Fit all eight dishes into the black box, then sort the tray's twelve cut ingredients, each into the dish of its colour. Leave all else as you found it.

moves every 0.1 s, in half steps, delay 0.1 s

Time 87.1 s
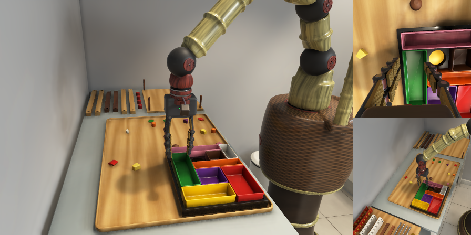C523 R502605444500600500599500517048e576473486

R422490597500508500500
R422494599502508500500
R422496599502508502500
R424498600502508502500
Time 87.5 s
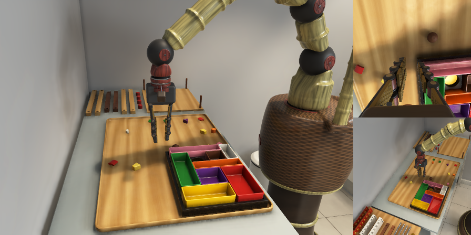C523 R484603466500600500599500511026e566477498

R424502600502510502500
R424504600502510500500
R424508600500508500500
R424510598500506502500
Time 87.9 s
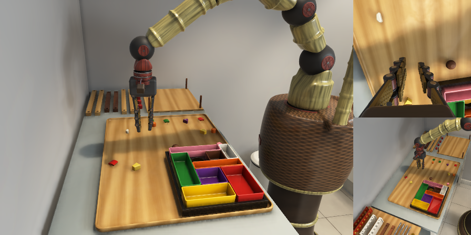C523 R470604484500600500600500505026e559482505

R430512591502506502500
R441514579502506502500
R456514558
R473512537
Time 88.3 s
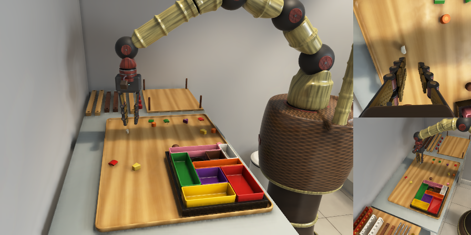C523 R455607503500600500600500501026e549491513

R490504516
hold
R504496501
hold
